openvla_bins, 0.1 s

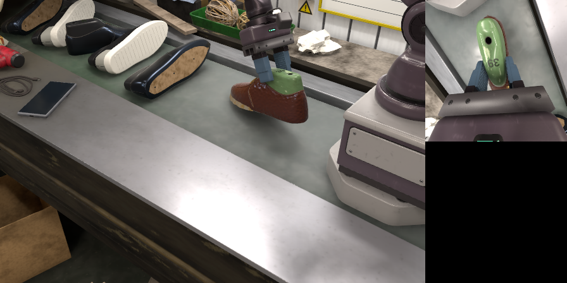R 131 -143 930, 26 95 15, -87 30 -40, 37. Camera 546, -1 -81 -59

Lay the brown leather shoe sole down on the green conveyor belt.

131 137 129 138 124 133 0
